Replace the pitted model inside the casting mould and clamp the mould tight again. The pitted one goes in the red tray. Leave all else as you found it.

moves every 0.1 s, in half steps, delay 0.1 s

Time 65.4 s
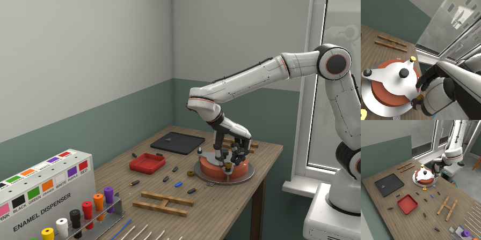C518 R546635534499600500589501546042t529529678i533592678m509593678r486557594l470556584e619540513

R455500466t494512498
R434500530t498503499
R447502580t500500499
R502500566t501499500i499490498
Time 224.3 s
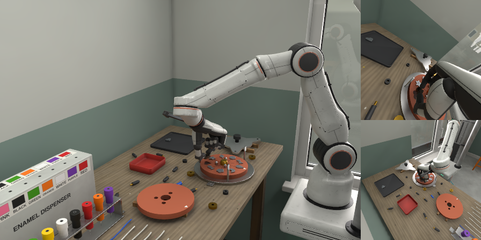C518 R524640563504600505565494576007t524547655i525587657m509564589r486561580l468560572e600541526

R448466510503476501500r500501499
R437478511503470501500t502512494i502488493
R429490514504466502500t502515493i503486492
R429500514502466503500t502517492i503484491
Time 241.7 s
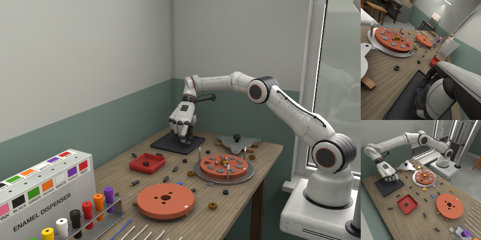C518 R507654624498600494463494407011t525544655i525588657m509564587r486562578l468560571e583580583

hold
R501498497
hold
hold
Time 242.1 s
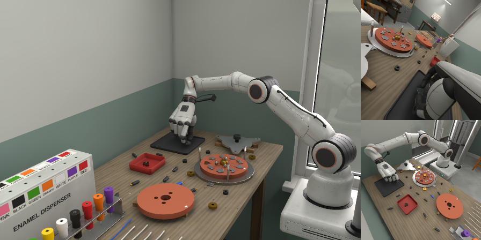C518 R507654624498600494463494408011t525544655i525588657m509564589r486562579l469559572e583580583

R502502499
R502506499
R502510499
R502508499
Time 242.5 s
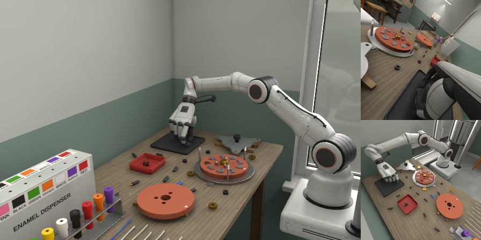C518 R507655624498600494463494408011t525544655i525588657m509565589r486562579l469559572e583580583

hold
R502500499
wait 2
Rt501505498i501495498
Rt500501500i500499500
Rt500499500i500501500
Rt500498500i500502500
Rt500497500i500503500
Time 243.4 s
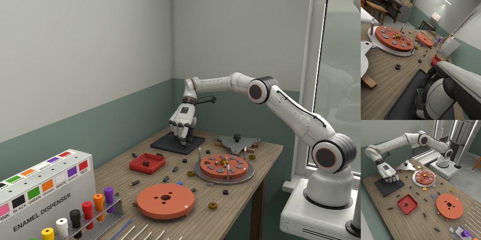C518 R507656624498600494463494408013t525543655i525589657m509565589r486562579l469559572e583580583

Rt500498500
Rt500499500m500499503r500499502l500499502
Rt500501500m500498509r500497506l500499504
Rm500497510r500495507l501497508
Rm500498511r500498508l501498505
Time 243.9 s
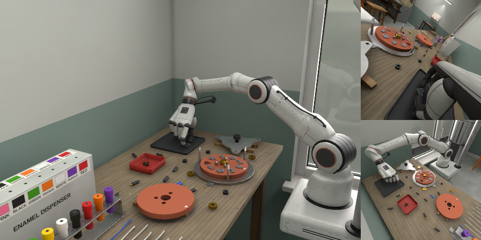C518 R507656624498600494463494408015t525541655i525591657m509563592r486560581l468558574e583580583

R502494499m500500508l501499503
R502486499r500500506l501500502
R502478499m500501503r500499504l501500502
R502476499r500500503l500500502
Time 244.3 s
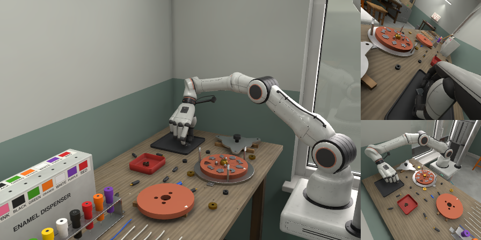C518 R507655624498600494463494407013t525542655i525591657m509562604r486557591l469556580e583580583

R499480498r500500502l500500502
Rl500500502
Rl501500502
Rl501500502
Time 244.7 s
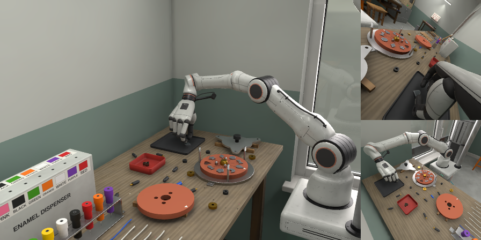C518 R507652624498600494463494408013t525542655i525591657m509562605r486557593l469556582e583580583

hold
R502486499500502500500i499501500l500499501
R502466499500508500500l500499501
R502458499500524500500t500499500
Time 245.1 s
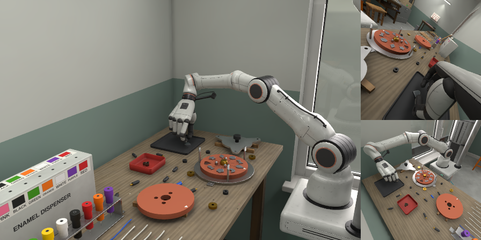C518 R507649624498600494460494408014t525542655i524592657m509562605r486557594l470556584e584578582

R502472499501546502500
R501488497501560502500
R501494497501566502500
R499496498501568502500
